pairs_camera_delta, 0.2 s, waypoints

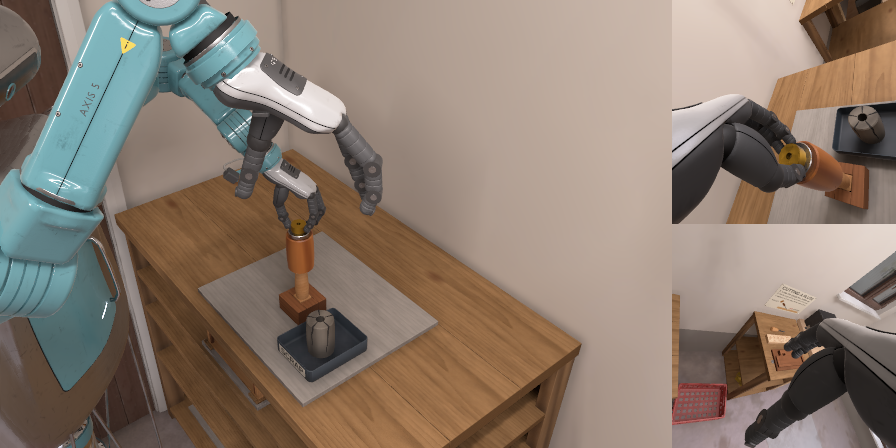R -29 -31 612, 1 81 58, 99 7 -10, 96, tips 15 -12 123, 21 106 124, 4 106 125. L -75 -2 1304, 0 81 58, -99 -8 12, 24, tips 16 -27 124, 24 -66 125, 6 -66 125. Base. Camera 1005, -1 -81 -58

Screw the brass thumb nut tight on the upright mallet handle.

R: position x=+0 y=+0 z=+0 | L: position x=+0 y=+0 z=+0 rotation rx=+0.1 ry=+17.1 rz=+12.2 grip=-14 thumb thumb_x=+1 thumb_y=-15 thumb_z=-4 index index_x=-1 index_y=+7 index_z=-2 middle middle_x=+0 middle_y=+7 middle_z=-3 | base forward=+0 left=+0 turn_left=+0.0
